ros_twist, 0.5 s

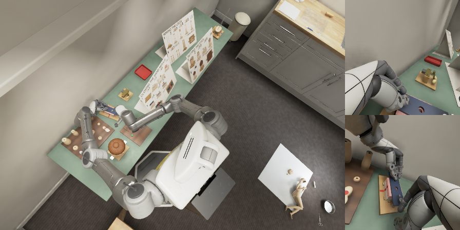R 576 -14 851, 0 0 -100, 98 -19 0, 6, tips 14 25 134, 20 47 126, 7 47 80, -11 43 71. L 705 14 827, -30 -63 -71, -88 46 -4, 0, tips 17 -41 134, 17 -62 135, 7 -47 80, -11 -44 71. Base. Camera 148 204 2151, 12 -37 -92, -69 -70 19

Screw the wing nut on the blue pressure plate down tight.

right_twist: {linear: {x: 0.043, y: -0.013, z: 0.006}, angular: {x: 0.00, y: 0.02, z: 0.01}}
right_gripper: {position: 0.019}
right_thumb: {thumb_x: 0.000, thumb_y: 0.000, thumb_z: 0.000}
right_index: {index_x: -0.006, index_y: 0.046, index_z: 0.016}
right_middle: {middle_x: 0.000, middle_y: 0.000, middle_z: 0.000}
right_ring: {ring_x: 0.000, ring_y: 0.000, ring_z: 0.000}
left_twist: {linear: {x: 0.000, y: -0.001, z: -0.007}, angular: {x: 0.00, y: 0.00, z: 0.00}}
left_gripper: {position: 0.000}
left_thumb: {thumb_x: -0.002, thumb_y: 0.004, thumb_z: 0.000}
left_index: {index_x: 0.000, index_y: -0.001, index_z: 0.000}
left_middle: {middle_x: 0.000, middle_y: 0.000, middle_z: 0.000}
left_ring: {ring_x: 0.000, ring_y: 0.000, ring_z: 0.000}
cmd_vel: {linear: {x: 0.000, y: 0.000}, angular: {z: 0.000}}
